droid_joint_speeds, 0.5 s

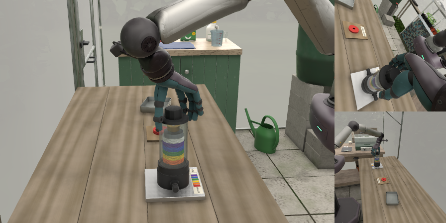R joints -26 49 9 61 -21 105 159, 521 201 176, 0 0 -100, -56 -83 0, 80, tips 15 -1 125, 21 94 125, 4 94 125, -12 95 122, -28 97 106. Torso joints 738. Base. Camera 424 1017 499, 13 -93 -35, -99 -13 0

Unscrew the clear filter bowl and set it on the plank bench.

[0.00, 0.00, 0.00, 0.00, 0.00, 0.00, 0.00, 0.31, 0.000, 0.011, 0.000, 0.000, -0.016, 0.000, 0.000, -0.018, 0.000, 0.000, -0.018, 0.000, 0.002, -0.024, 0.005, 0.000, 0.000, 0.000, 0.000]
